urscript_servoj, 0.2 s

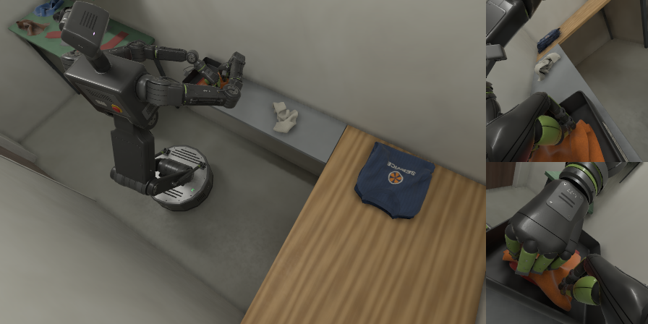R joints 51 46 -57 72 98 -65 -66, 520 -255 44, 0 0 -100, 25 97 0, 0, tips 14 47 124, 23 51 126, 6 51 126, -13 48 122, -28 49 110. L joints 65 -8 -90 57 95 -46 -43, 419 -225 46, -1 -8 -100, 14 99 -8, 0, tips 13 -48 123, 22 -48 125, 1 -52 126, -13 -47 122, -28 -49 110. Torso joints 444. Base. Camera -444 -830 1170, 38 20 -90, 38 -92 -4
servoj([0.8821, 0.8049, -1.0027, 1.2525, 1.7052, -1.1368, -1.1488]) # right
rq_move(255) # right
set_thumb([0.014, 0.047, 0.124]) # right
set_index([0.023, 0.051, 0.126]) # right
set_middle([0.006, 0.051, 0.126]) # right
set_ring([-0.013, 0.048, 0.122]) # right
set_little([-0.028, 0.049, 0.110]) # right
servoj([1.1406, -0.1481, -1.5751, 1.0030, 1.6539, -0.7991, -0.7561]) # left
rq_move(255) # left
set_thumb([0.013, -0.048, 0.123]) # left
set_index([0.022, -0.048, 0.125]) # left
set_middle([0.001, -0.052, 0.126]) # left
set_ring([-0.013, -0.047, 0.122]) # left
set_little([-0.028, -0.049, 0.110]) # left
set_torso([0.444])
set_base([0.000, 0.000, 0.0000])

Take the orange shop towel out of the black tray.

servoj([0.8854, 0.8043, -1.0027, 1.2533, 1.7044, -1.1392, -1.1455]) # right
set_thumb([0.020, 0.083, 0.106]) # right
set_index([0.018, 0.029, 0.116]) # right
set_middle([0.005, 0.041, 0.120]) # right
set_ring([-0.013, 0.047, 0.122]) # right
servoj([1.1416, -0.1478, -1.5734, 1.0017, 1.6553, -0.8012, -0.7581]) # left
set_thumb([0.020, -0.078, 0.105]) # left
set_index([0.019, -0.030, 0.116]) # left
set_middle([0.005, -0.040, 0.120]) # left
set_base([0.000, 0.000, 0.0002])
